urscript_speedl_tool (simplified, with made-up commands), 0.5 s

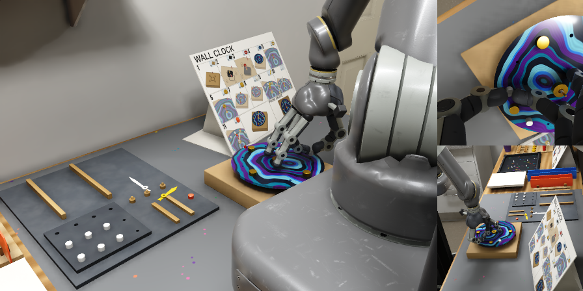R 218 445 864, -5 100 -1, -97 -5 -22, 5, tips 0 -16 158, 30 95 176, 0 13 161, -30 95 176. Base. Camera 529, 0 44 90, 100 1 0

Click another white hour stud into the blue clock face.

speedl(in_tool([0.001, -0.001, 0.020, -0.04, -0.01, 0.01]), a=5)
rq_move(255)
set_thumb([0.000, 0.000, 0.000])
set_index([0.000, 0.000, 0.000])
set_middle([0.000, -0.003, -0.001])
set_ring([0.000, 0.000, 0.000])
set_base([0.000, 0.000, 0.000])
